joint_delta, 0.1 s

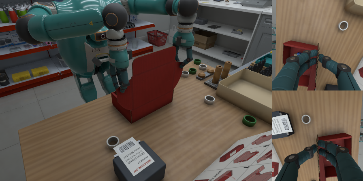R joints 99 45 -62 69 87 -99 -128, 594 -153 998, 3 -1 -100, -99 13 -3, 0, tips 0 -7 145, 12 7 147, -12 8 146. L joints 99 44 -63 68 88 -98 -126, 595 153 995, 2 0 -100, 99 16 2, 0, tips 0 8 145, 12 -6 146, -12 -8 146. Torso joints 457. Base. Camera 1027 -401 1335, -66 48 -58, 59 80 -2

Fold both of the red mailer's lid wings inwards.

R491508510532499495667500t500517491i500487494m500488495 L493508508533498494668500t500485492i500512495m500512495
